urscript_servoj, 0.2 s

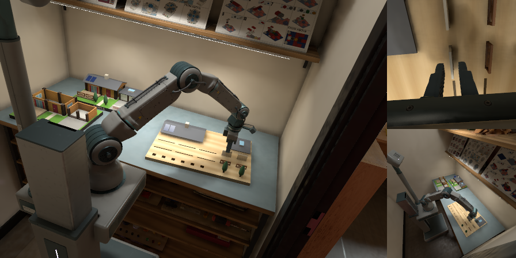R joints 37 50 -8 78 8 53 -143, 517 -412 68, 1 0 -100, -100 -9 -1, 21. Torso joints 547. Base. Camera -570 -437 854, 82 17 -55, 29 -94 15
servoj([0.6522, 0.8713, -0.1381, 1.3566, 0.1400, 0.9208, -2.4894])
rq_move(207)
set_torso([0.547])
set_base([0.000, 0.000, 0.0000])

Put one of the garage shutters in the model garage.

servoj([0.6539, 0.8843, -0.1345, 1.3652, 0.1404, 0.8992, -2.4896])
set_base([0.000, 0.000, -0.0004])
